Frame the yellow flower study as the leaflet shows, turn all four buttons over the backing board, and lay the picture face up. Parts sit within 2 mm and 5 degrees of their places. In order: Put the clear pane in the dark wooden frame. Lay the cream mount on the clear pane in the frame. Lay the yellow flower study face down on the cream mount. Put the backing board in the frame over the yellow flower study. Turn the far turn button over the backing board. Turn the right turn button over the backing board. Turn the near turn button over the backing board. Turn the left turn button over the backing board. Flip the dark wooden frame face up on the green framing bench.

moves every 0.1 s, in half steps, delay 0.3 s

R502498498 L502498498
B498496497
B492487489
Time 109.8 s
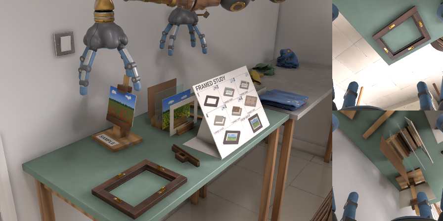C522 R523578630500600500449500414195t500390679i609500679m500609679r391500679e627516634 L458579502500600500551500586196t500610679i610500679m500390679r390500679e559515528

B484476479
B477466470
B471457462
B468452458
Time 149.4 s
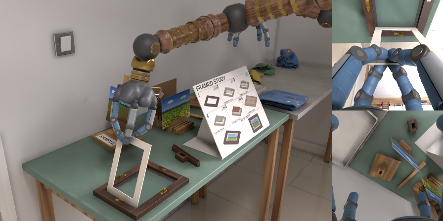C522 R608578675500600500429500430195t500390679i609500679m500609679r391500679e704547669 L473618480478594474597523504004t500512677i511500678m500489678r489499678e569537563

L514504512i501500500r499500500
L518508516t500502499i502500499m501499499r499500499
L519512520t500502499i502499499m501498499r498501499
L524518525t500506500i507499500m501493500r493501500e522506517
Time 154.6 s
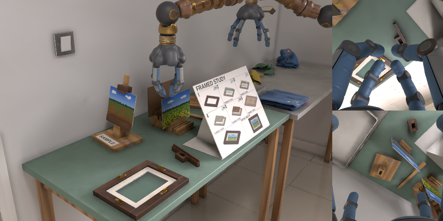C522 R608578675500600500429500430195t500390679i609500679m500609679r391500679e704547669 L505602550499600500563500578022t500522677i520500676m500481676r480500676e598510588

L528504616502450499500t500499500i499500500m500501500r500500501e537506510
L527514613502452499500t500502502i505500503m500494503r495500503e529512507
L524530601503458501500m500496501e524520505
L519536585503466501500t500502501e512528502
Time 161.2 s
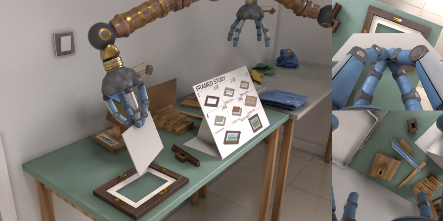C522 R607578675500600500429500430195t500390679i609500679m500609679r391500679e704547669 L480612488535592484532472410005t500512678i511501678m500488677r489499678e545507542

L500512496
hold
L503496501499500503500
hold
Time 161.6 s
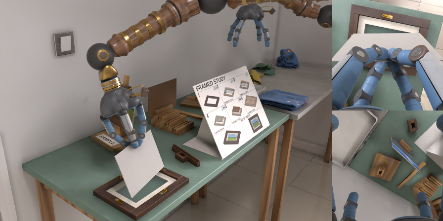C522 R607578674500600500429500430195t500390679i609500679m500609679r391500679e704547669 L478624483533592482522474406005t500512678i511501678m500488678r489499678e542517536

L504498500
L506502498
L506508498
L508514494t500486491r521506487e496510491
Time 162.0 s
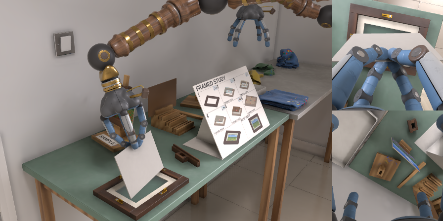C522 R607578674500600500429500430195t500390679i609500679m500609679r391500679e704547669 L478624483532593482522473406005t500512678i511501678m500488678r489499678e543517536

L512520493497502499500e499514494
L514520492497506499500
L515516494497508499500
L518510497497510497500
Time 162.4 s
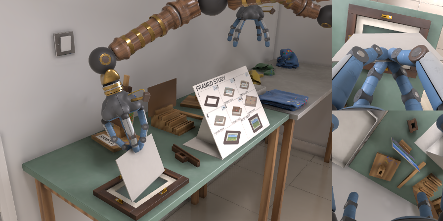C522 R607578674500600500429500430195t500390679i609500679m500609679r391500679e704547669 L479627482533593481522473406005t500512678i511501678m500488678r489499678e543518536

L519504498496516495500
L518500497496518495500
L518500497496516495500
L514500498496512495500
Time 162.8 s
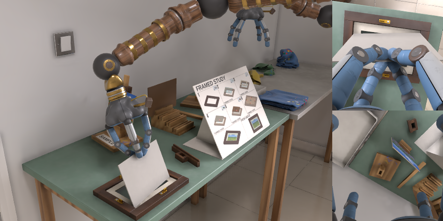C522 R607578674500600500429500430195t500390679i609500679m500609679r391500679e704547669 L482631481533591477515471406005t500512678i511501678m500488678r489499678e544521537

L511500500498508496500t500489494i484498491m502514492r516504491
L504502500502504499500t500496498i494499497m501505497r506502497
L501504502503500503500t500501500i501500500m500499500r499500500
L498508505503500503500t500501500r499500500
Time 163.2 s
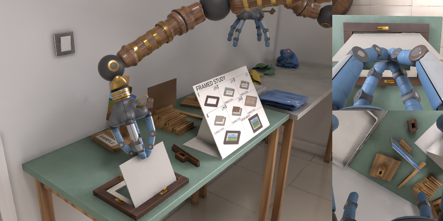C522 R608578675500600500429500430195t500390679i609500679m500609679r391500679e704547669 L485631480533590471503468405005t500512678i511501678m500488678r489499678e546523541

L492512508503500503500t500502499i502500499m500499499r498501499
L489518509503500503500t500502499i502500499m501498499r498501499
L490522511504500505500t500506500i507500500m501494500r493501500e491510484
L490528511505500507500t500513500i515499500m501486500r486501500
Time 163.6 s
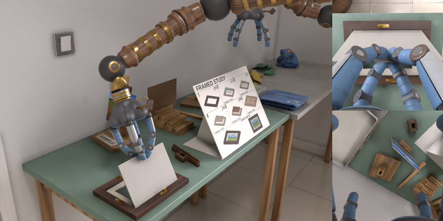C522 R608578675500600500429500430195t500390679i609500679m500609679r391500679e704547669 L484633481532591472502470405009t500514678i513501679m499486678r487499679e547523541

L488528512505500507500t500517501i518499501m500482501r482501500
L488532514504500505500t500518501i519499501m500481501r481501500
L488534514504500505500t500517501i518500501m500482501r482500501
L492536508505500507500t500517501i518500501m500482501r482500501
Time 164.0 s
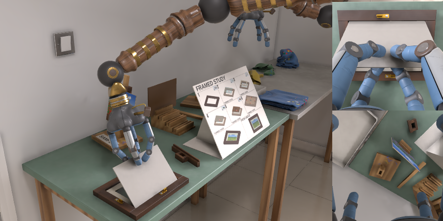C522 R607578674500600500429500430195t500390679i609500679m500609679r391500679e704547669 L481639484529592475503473404026t500523678i522501678m500477677r478500678e545525539

L495534504505500507500t500517500i518500500m500482500r483500500
L497528503502500506500t500511500m500487500r488500500e498516486
L501524502502500506500
L501516502m500498500
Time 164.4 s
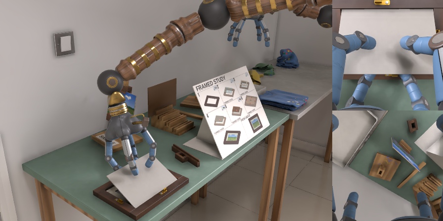C522 R607578674500600500429500430195t500390679i609500679m500609679r391500679e704547669 L478648486526594478504476403071t500545679i544500679m500455679r456500679e545530536

L503510501
L499502503
L497498503
L494496507
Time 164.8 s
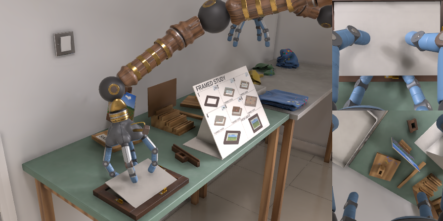C522 R607578674500600500429500430195t500390679i609500679m500609679r391500679e704547669 L477653487524595479505478403089t500554679i553500679m500446679r447500679e545533534

L494498507
L494496507
L493494509
L494486507
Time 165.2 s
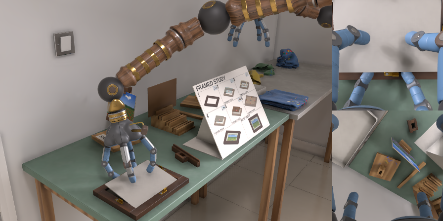C522 R607578674500600500429500430195t500390679i609500679m500609679r391500679e704547669 L476653488524595479505478403089t500554679i554500679m500446679r447500679e545534533

L499474503
L509454496e499468518
L520436487
L526418480
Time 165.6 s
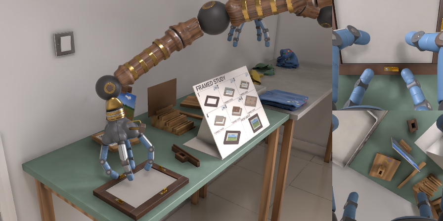C522 R607578674500600500429500430195t500390679i609500679m500609679r391500679e704547669 L474652489524595479505478403088t500554679i554500679m500446679r447500679e544534532

L529410477e505440533
L529410477
L527420477
L522442484
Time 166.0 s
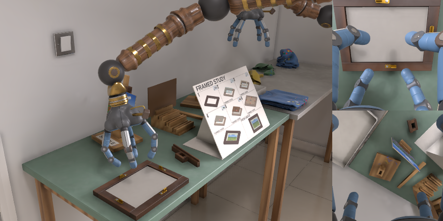C522 R607578674500600500429500430195t500390679i609500679m500609679r391500679e704547669 L478637486523595480505478403088t500554679i554500679m500446679r447500679e545523539

L513464490
L507482495
hold
hold
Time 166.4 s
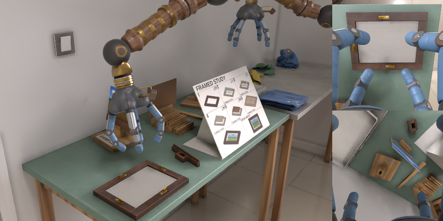C522 R608578674500600500429500430195t500390679i609500679m500609679r391500679e704547669 L483622482523595480505478403088t500554679i554500679m500446679r447500679e547511545

hold
hold
L504496500
L505496502
hold
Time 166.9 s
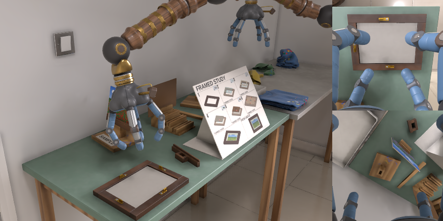C522 R607578674500600500429500430195t500390679i609500679m500609679r391500679e704547669 L483621482523595479505478403088t500554679i554500679m500446679r447500679e548510546

hold
hold
L505494517501492502500t500496500i496500500m500504500r504500500e502498504
L508488538499480503500t500490500i491500500m500509500r509500500e507492512
L511480567495464504500t500487500i488500500m500512500r512500500e518494527
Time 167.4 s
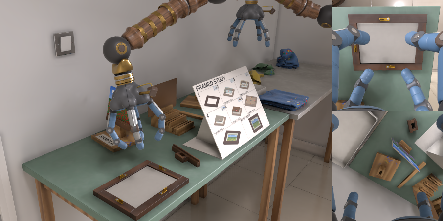C522 R608578675500600500429500430195t500390679i609500679m500609679r391500679e704547669 L483621482523595479505478403088t500554679i554500679m500446679r447500679e548510546

L515474591493448505500t500487500i488500500m500512500r512500500e527492536
L517470606492436506500t500487500i488500500m500512500r512500500
L518470608492430506500t500487500i488500500m500512500r512500500
L516474604492428508500t500487500i488500500m500512500r512500500e528490534
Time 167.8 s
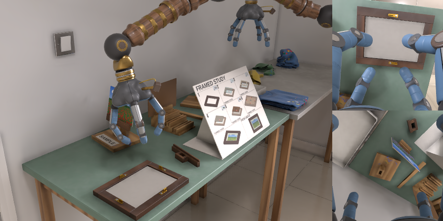C522 R607578674500600500429500430195t500390679i609500679m500609679r391500679e704547669 L484619491525595482521477405072t500545679i546500679m500453679r454500679e550508550

L517474600492428508500t500494500i488500500m500512500r512500500e529486533
L515474596494428507500t500495500i494500500m500505500r506500500e529486531
L514476594494428507500i494500500m500506500r506500500e528490529
L513478592492428508500t500496498i496500498m500504498r504500498e530494530
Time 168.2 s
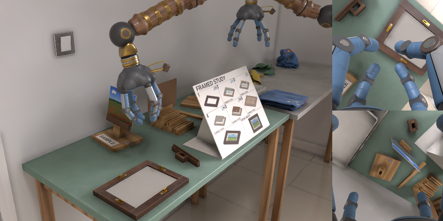C522 R608578675500600500429500430195t500390679i609500679m500609679r391500679e704547669 L487613515527596489566473430042t500528679i532500679m500467679r468500679e558505560

L515478591492428508500t500493497i490500496m500510496r510500496e536490533
L517480591492428508500t500500499i499500500m500502500r501500500e535490531
L515480591492428508500t500502501e538492532
L515482591494428507500e542498532
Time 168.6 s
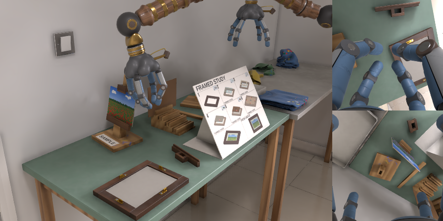C522 R608578675500600500429500430195t500390679i609500679m500609679r391500679e704547669 L490608537525597497594475478029t500523679i524500679m500475679r476500679e566501568

L515480591492428508500e547496532
L517486591492428508500e546500530
L514482594492428508500e545502529
L514484594492430508500e544510527
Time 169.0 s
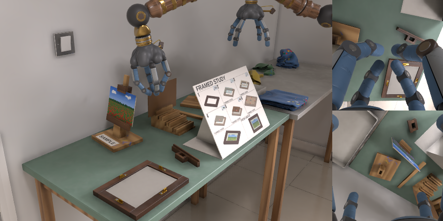C522 R608578675500600500429500430195t500390679i609500679m500609679r391500679e704547669 L493603558518598504593481533026t500523678i523500679m500477679r478500679e576498576

L515486596492432508500e545510524
L515488596492432508500e539512520
L513488597494436507500
L516492598494438507500
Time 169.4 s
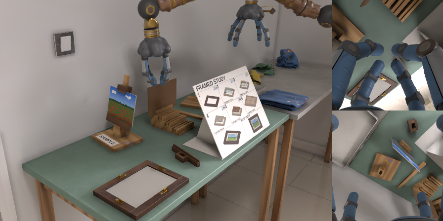C522 R608578675500600500429500430195t500390679i609500679m500609679r391500679e704547669 L496600579510599505562490578027t500523679i523500679m500477679r477500679e588498583

L517494600494442507500
L514496583496454506500e506518504
L509498553498470505500e496512500
L503496523501484502500
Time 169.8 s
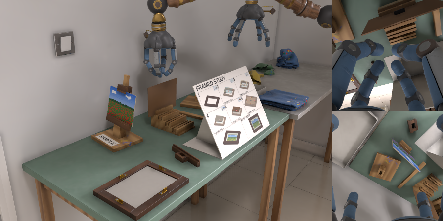C522 R608578675500600500429500430195t500390679i609500679m500609679r391500679e704547669 L499598602503600502517497599027t500523679i523500679m500477679r477500679e597500588

L500498504
hold
hold
hold
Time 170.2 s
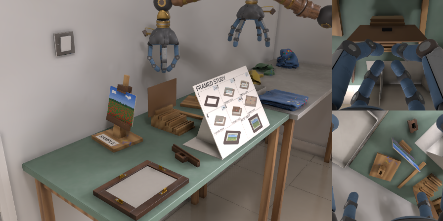C522 R608578675500600500429500430195t500390679i609500679m500609679r391500679e704547669 L501598615500600499492501600027t500523679i523500679m500477679r477500679e600503589

hold
L500498496
L499498492
hold
hold
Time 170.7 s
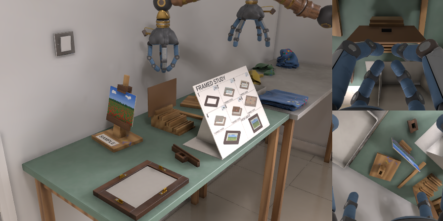C522 R608578675500600500429500430195t500390679i609500679m500609679r391500679e704547669 L501598616500600500491500600027t500523679i523500679m500477679r477500679e600503589

hold
L499514498
L499532498
L500550496
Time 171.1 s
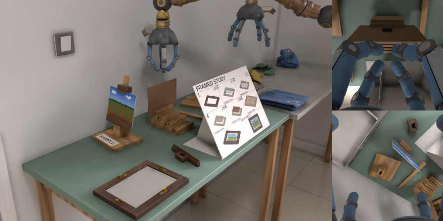C522 R608578675500600500429500430195t500390679i609500679m500609679r391500679e704547669 L501598615500600500492500600027t500523679i523500679m500477679r477500679e599503589

L500558496501500502500
L500554496e481534491
L501540497t500498500i497500500m500503500r503500500
L501526497t500495500i495500500m500505500r505500500
